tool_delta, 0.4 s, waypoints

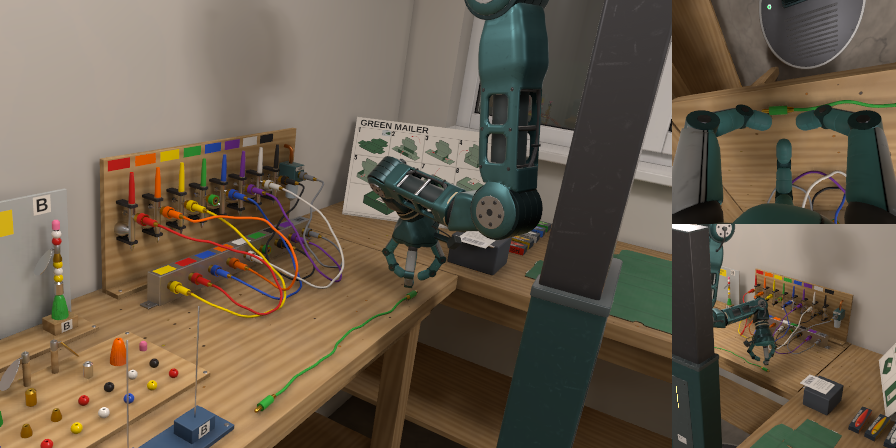R 210 512 1176, 5 100 6, -95 6 -30, 31, tips 0 -24 136, 21 12 137, -20 12 136. Base. Camera 1403, 3 32 95, 99 -10 0

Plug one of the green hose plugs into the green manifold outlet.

R508497541500500497499t500500500i500500500m500500500
